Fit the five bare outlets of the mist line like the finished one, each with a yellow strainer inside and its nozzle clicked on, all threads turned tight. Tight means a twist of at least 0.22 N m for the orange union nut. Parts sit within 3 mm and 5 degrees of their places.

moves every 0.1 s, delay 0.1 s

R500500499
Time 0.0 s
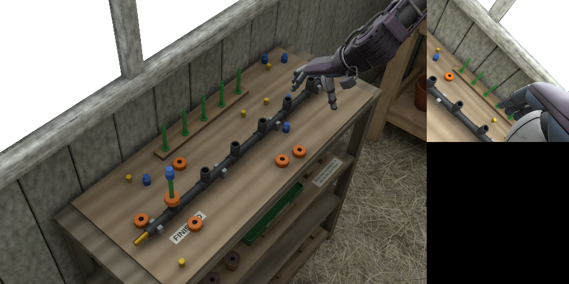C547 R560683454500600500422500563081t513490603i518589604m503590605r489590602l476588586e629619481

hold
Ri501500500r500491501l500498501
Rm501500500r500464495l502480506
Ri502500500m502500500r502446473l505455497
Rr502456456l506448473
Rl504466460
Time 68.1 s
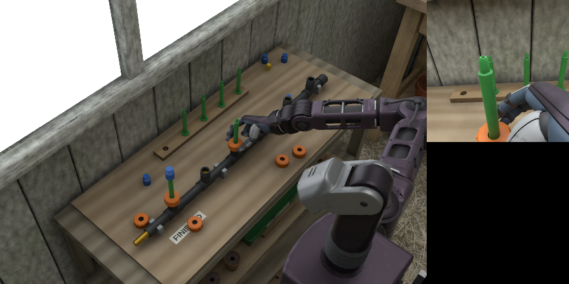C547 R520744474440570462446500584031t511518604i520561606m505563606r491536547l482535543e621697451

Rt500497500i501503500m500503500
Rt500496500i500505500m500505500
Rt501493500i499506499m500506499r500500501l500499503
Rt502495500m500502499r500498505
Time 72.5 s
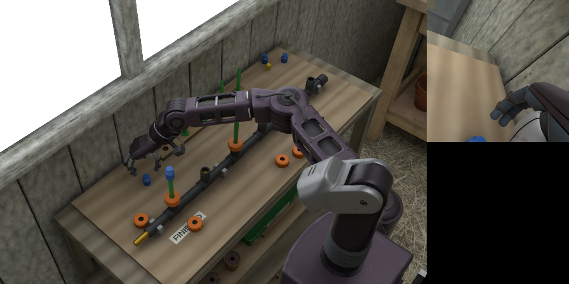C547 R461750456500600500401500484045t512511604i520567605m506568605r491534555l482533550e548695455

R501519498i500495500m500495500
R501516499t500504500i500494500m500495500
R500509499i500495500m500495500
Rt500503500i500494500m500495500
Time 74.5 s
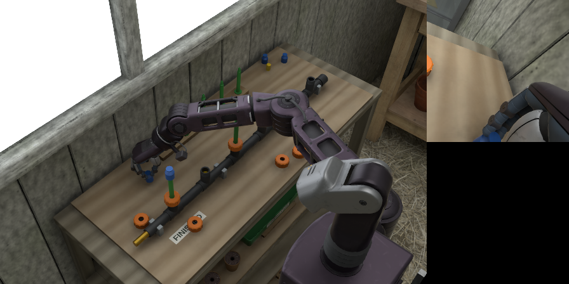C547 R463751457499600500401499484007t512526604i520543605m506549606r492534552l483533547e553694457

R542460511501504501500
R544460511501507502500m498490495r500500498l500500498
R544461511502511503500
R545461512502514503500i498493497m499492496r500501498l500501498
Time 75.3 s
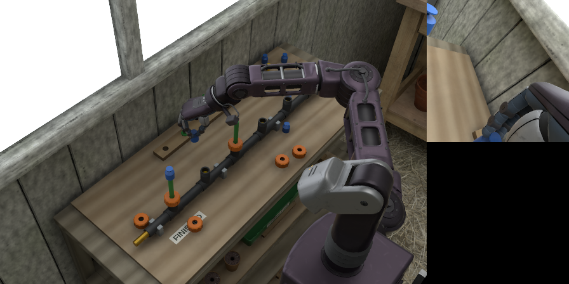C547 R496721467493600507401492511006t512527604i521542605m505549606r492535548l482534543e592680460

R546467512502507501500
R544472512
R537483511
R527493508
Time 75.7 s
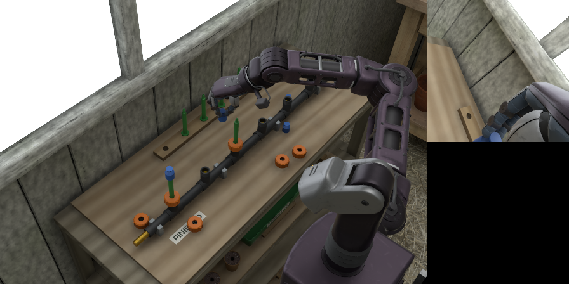C547 R514709472491599509402490519006t512527604i521542605m505549606r492536548l482535543e607681456

R514499504500500500500
R505500501t502508498i498496499m500494497r500501499
R500500499
hold
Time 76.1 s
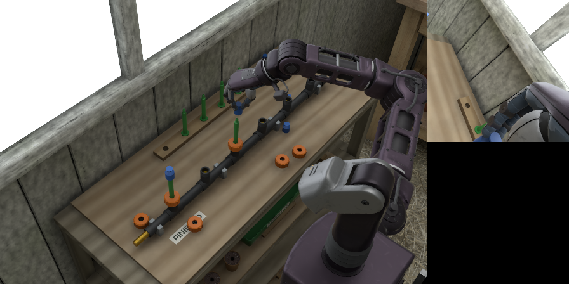C547 R520709474491599509402490519006t512527604i521543605m506549606r492536547l482535543e610682455

Rt502509498i498495498m499494498
hold
R499501499
R499506499499500501500
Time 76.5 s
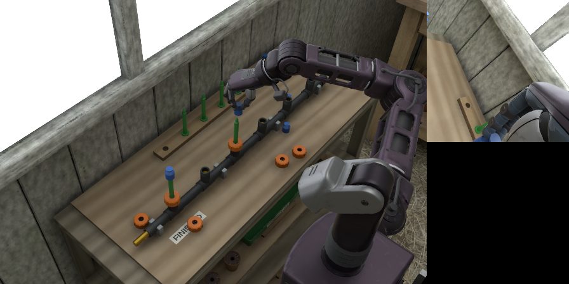C547 R520709474491599509402490519006t512526604i520542605m505547606r492536547l482535543e610682455

R498511499498500502500
R499514499
R499514499t501510497
R500513499
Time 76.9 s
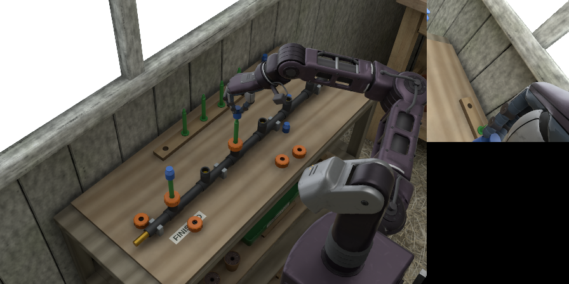C547 R519713474490599508402488519006t512526604i520542605m505547606r492536547l482535543e611684455

R499510499500500501500
R500510499t501511497i499494498
R500513500t502512497m500493497
R500514500t502513496i498493497
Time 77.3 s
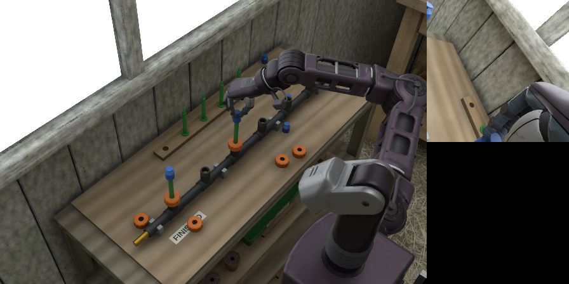C547 R519716474488599508403487519006t511527604i520542605m505548605r492536547l482535543e612685455

R500515500
R500516501t503509498i498495498m500493498
R500516501t503506499i499496499m500494499r500499501l500500501
R500510501
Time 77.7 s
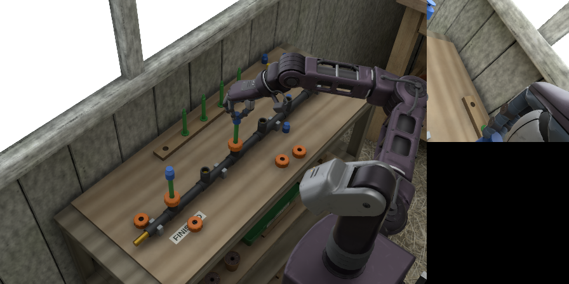C547 R519717474487599508403486519005t510527604i520542605m505549605r492536547l482535543e612686455

R499506501r500499502l501499502
R499502501
R499498500
R500498500t503508498i499496498m500494497r500500501l500500501
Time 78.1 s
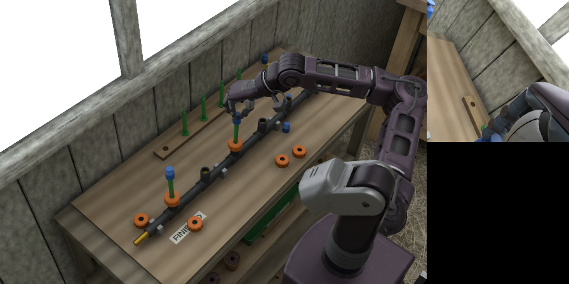C547 R519717474488599508403487519006t511526604i520541605m505548606r492535549l482534545e612686455

Rt503510497
Rt502513496i498494497m499492496r499500500l500501500
Rt502514496i498493497m499491496r499500499l500501499
hold
Rt501507498i499497499m500495498r500500499
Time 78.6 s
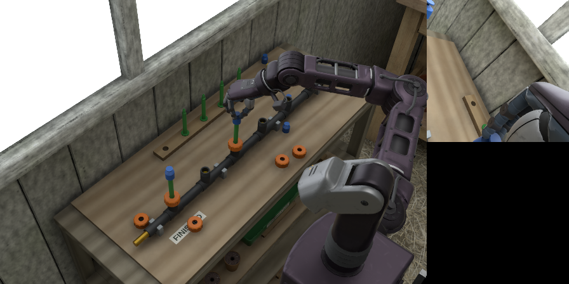C547 R519717474489599507403488519005t511527604i521540605m506548606r491535549l482535544e612685455

Rt500499500i500501500m501500500r501500501l500499501
Rt500497500i500503500m500502500
Rt500496500i500504500m500505500
Rt501490500i500514500m500512499r500500501l500500501
Rt501486500i499520499m499514499r499500502l500500501
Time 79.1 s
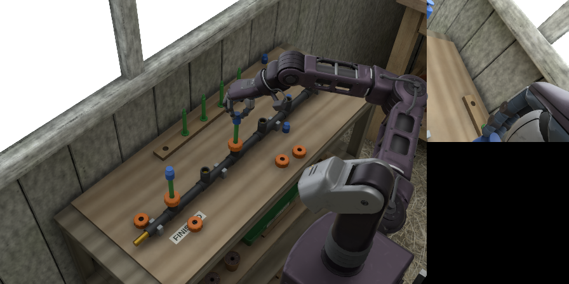C547 R519717474489599507403487519012t511524604i521545605m506552606r492535550l482534545e612685455

Rt501493500i499519499m499510499l500500502
Rt501498500i499510500m499504500
Rt500502500i500502501r500500502
Ri500499501l500500501
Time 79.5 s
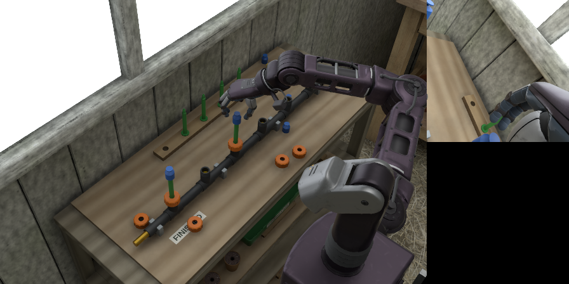C547 R519716474489599507403488519035t512515604i520563605m505563605r491535552l481534547e612685455

Rt500501500l500500501
Rr500500501l500500501
Rr500500501
Rl501500501
R499493497500499500500
R499483493501498499500r500499501
R494482486502496499500l500499501
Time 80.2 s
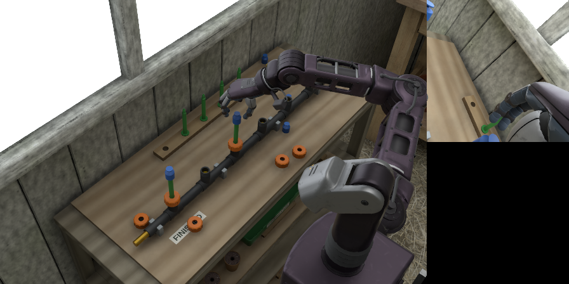C547 R519714473489599508402488518034t512516604i520563605m505563606r491535554l482534549e611685455

R484494477503493500500e489492503
R473512474503492500500r500499501e481493506
R463527477503491500500e473496509
R458536487503492499500e464499511
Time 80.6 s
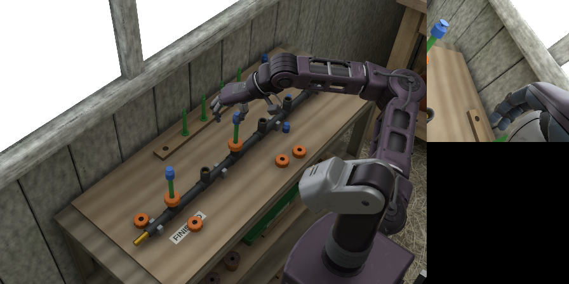C547 R510716465489599510401488507034t512516604i520563605m505563606r491534556l482533550e604682457

R456539498502493499500e458503511
R457535512501496498500e457503509
R460531525499500497500
R464523537497503495500
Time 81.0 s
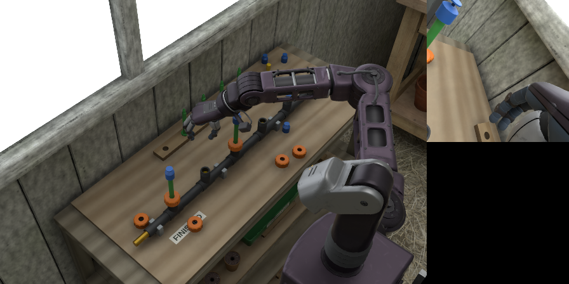C547 R494730468491599511400491501034t512516604i520563605m505563606r491534556l482533550e587683461

R470516547495506495500
R477508552495508495500
R485502554495509496500
R494498548495509497500
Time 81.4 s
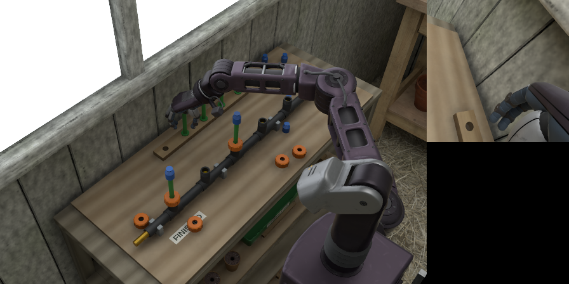C547 R484735487499600504401499510034t512516604i520563605m505563606r491534556l482533550e569687461

R502497539496509499500
R505498526498507500500
R504499512
hold
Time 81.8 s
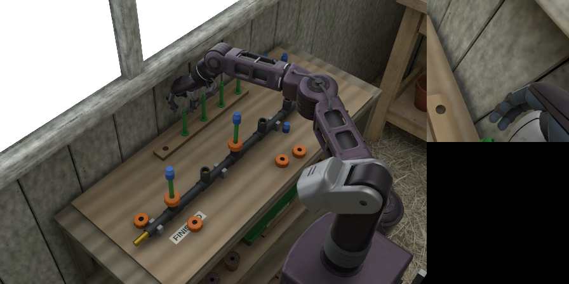C547 R485735499500600499402500519034t512516604i520563605m505563606r491534556l482533550e563689460

hold
hold
R500506499t500512500i500488500m500488500
R500512499501500501500
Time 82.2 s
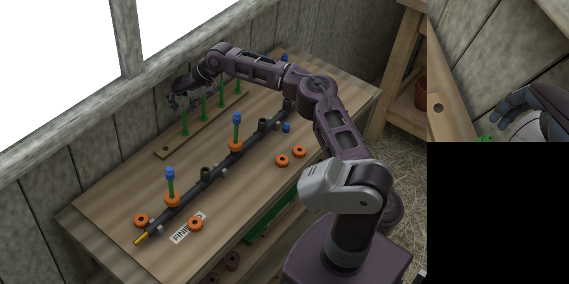C547 R485735499500600500402500519030t512518604i520561606m505561606r491534556l482533550e563689460

R500516498t500512500i500487500m500487500e502506501
R500513498t500504500e500503501
R500507498t500504500
Rt500503499i499497499m500497499
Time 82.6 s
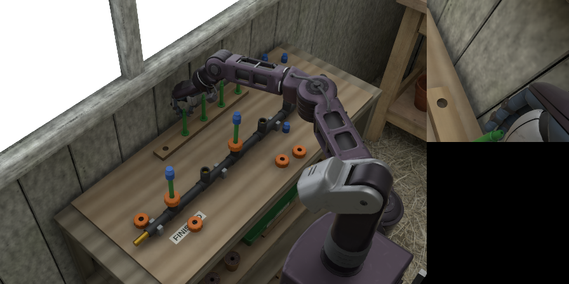C547 R485740499500600500402500519008t512528605i520548606m505549606r491534556l482533550e564691460

R500500499t501507498i499496499m500496498r500500498l501500499
Rt501510496i499494498m500494497l501500498
Rt501509497i499495498m500496498r500500497
Ri499494498m500495498l501500498
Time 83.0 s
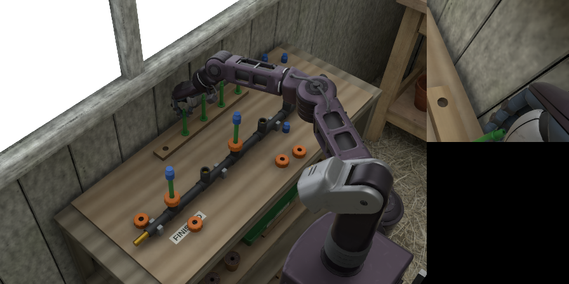C547 R485741499500600500402499519005t513530604i520547605m505547605r492534554l482533548e563691460

Rt501510497r500500498l501500498
Rm500494498r500500498
Rm499495498r500500498l500500498
R500498498t501509497i499496498m499496498r500500498l500500498
R502490497t501506499i499497499m500497499r500500498
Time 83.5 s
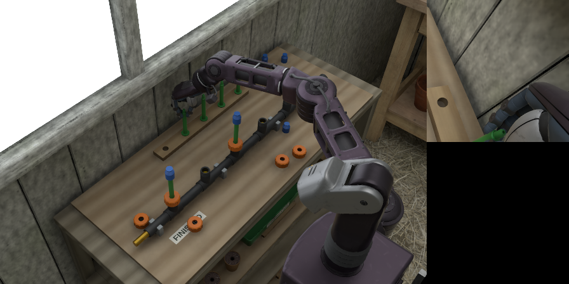C547 R485741499500600500402499519004t513530604i520547605m505547605r492533551l482533545e563691460

R506481495t500505499m500498499r500501498l500501499
R520474489i499497499r500501499
R535473484t500504499i499498499m500498499r500502500
R547474485t500503499m500499499l500500501
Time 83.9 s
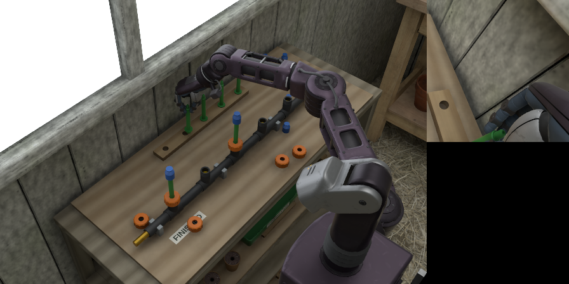C547 R491732496499600501402499519005t512529605i520547605m505547605r492534549l482534544e573686461

R551476489t500502499r500500502l500500502
R552478494i500499500
R552480497t501504499i500498500r500499502l500500502e548496493
R553481500t501508498i500496499m500497499l500500501e543497492
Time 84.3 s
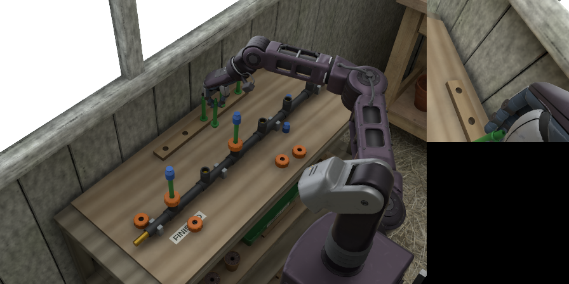C547 R511724494499600501402499519006t512529604i520548606m505547605r492534551l482534546e594684460

R553482502t501512497i499494498m500495498r500501498l500500499
R552484505499500499500t501510497r500500498
R548486506t500507498i499495499m500496499r500500498l501501498
R539491505t500505499i499496499m500497499r500501498l500501498
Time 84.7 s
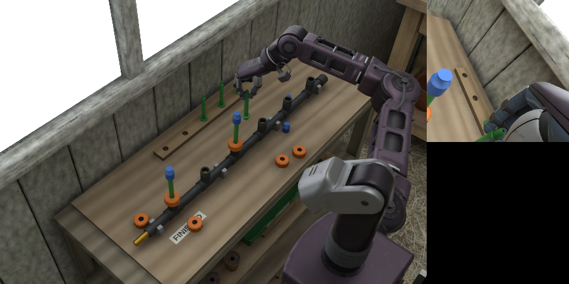C547 R532717496499600500402499520004t513530604i520547606m505547605r492534550l482534545e609685456

R529496504t500503499i499497499r499501499l500500499
R517499502t500503499i499498499m500498499r500500501l500499501
Rt500503499
Rt501503499i500499499r500499503l501499502
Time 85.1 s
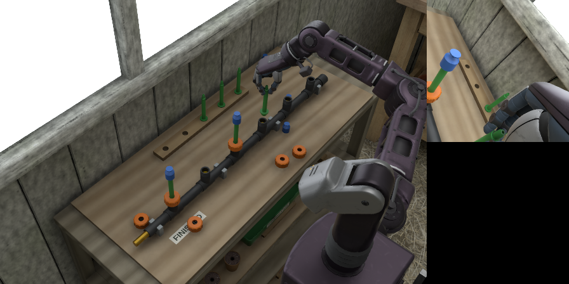C547 R540717497500600500402500519006t512529605i520547606m506547605r492535550l482534545e614687454

Rt501502499m500499499
Rm500499500r500500502l500500502
Rr500500502
R499501499t500506498i499497499m499497499r500500501
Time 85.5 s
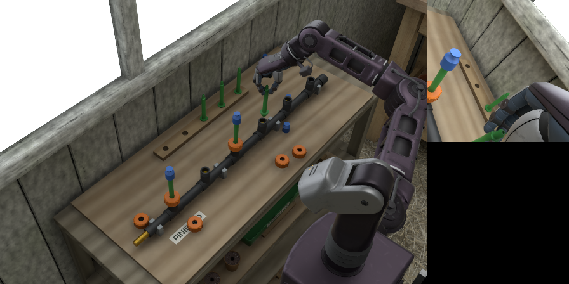C547 R540717497500600500402500519006t513529604i521547605m506547606r492534552l482533547e613687454

R499509500t501511497i499495499m499495498r500500499l500500499
R499517500t501511497r500500498l501500498
R500521500t501511497i498494498m500495497r500500498
R500520499t500508498i498495498m500496498r500500498l501501498
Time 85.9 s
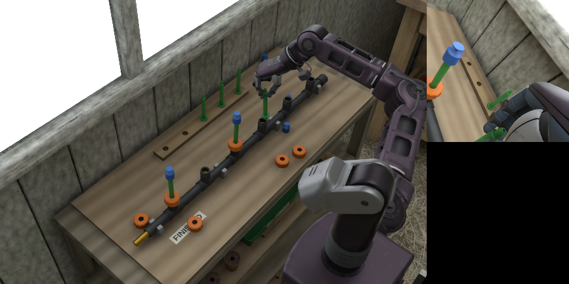C547 R540722497500600500402500519004t513531604i521547606m505547605r492534551l482533546e614688454

R500512499t500505498i499496498m500497498r500500498
Rt500504499i499497499m500499500r500501498
Rt501503499
Rt501505499i499496499r500501500
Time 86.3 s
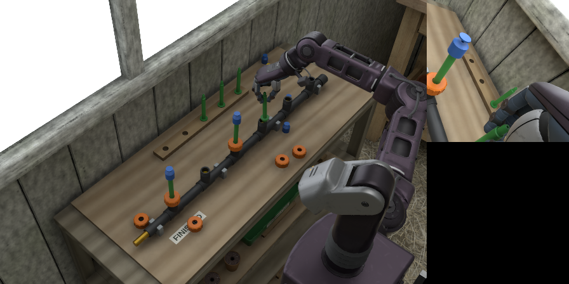C547 R540725497500600500402500519004t512530604i520548606m505546605r492535549l482534545e614689454

Rt501506498i499494498m500498499
R500498499t501505499i499495499
R500491499t501504499i499496499m500499500
R500484500t501503499l500500501
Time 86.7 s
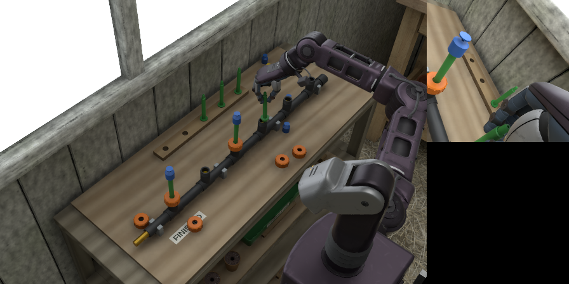C547 R540724497500600500402500519005t512530604i520547606m505546605r492535549l482534545e614689454

R499482499t501503499m501500500r499500501
R499486498t501502500i499497499l500499502
Rr500499502
R500497499t501502500i499498499r500499502
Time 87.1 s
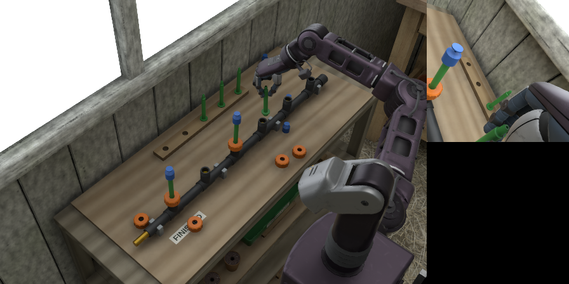C547 R540719497500600500402500520006t512529605i520547606m506546605r491535551l482534546e613687454

Rl500500501
Rm499500500r500500502l500500501
R499501499t501502499l500500501
R499508499498500501500
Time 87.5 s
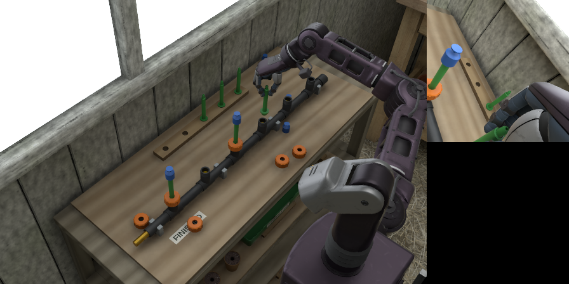C547 R540719497500600500402500519006t512529605i520548606m505546605r492534553l482533548e613687454

R499517500496500503500l500500501
R500521500496500503500r500500501
R500519500t501505499i500497499
R500512499t501507498i499496498m500499499r500500498l501500499
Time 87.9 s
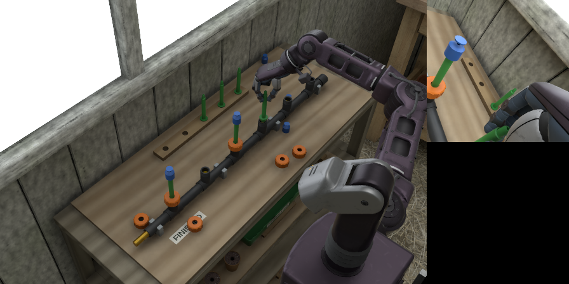C547 R540726498497600496402498519006t512529604i520548606m505546605r492534554l482533549e614689454

Rt501508498i499495498m500498499l501500498
Rt501506498
Rt502508498r500500498l500500498
Ri499494498m500497499r500500498l500500498
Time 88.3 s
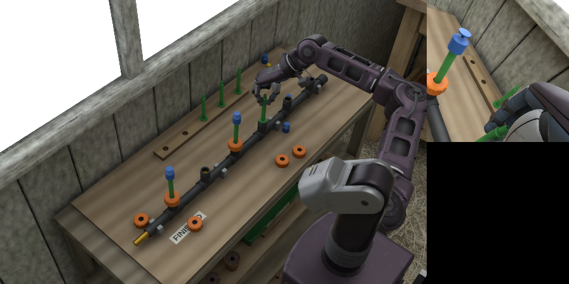C547 R540727498497600496402498519005t512530604i520547605m505546605r492534552l482533546e614690454

Rt501504499i499497499m500499500r500500499l500500499
Rt500499500i499500500m500500499r500500501l500500501
Rt500497500i500502500m500502500
Rt500496500i500504500m500505500
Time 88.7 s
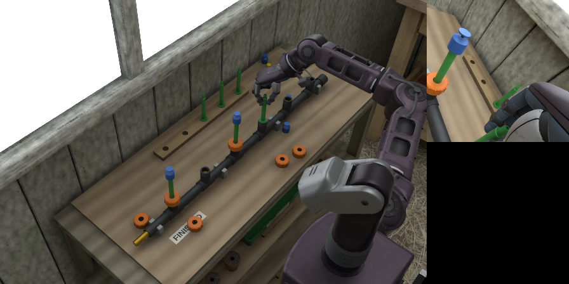C547 R540727498497600496402498519007t512528604i520549606m505547604r492534551l482533546e614690454

Rt500490500i500512500m500513501r500500501l500500501
Rt500479500i500523499m500524500r500500502l500500501
Rt500478500i500524500m500524500l501499502
Rr500500502l501499502
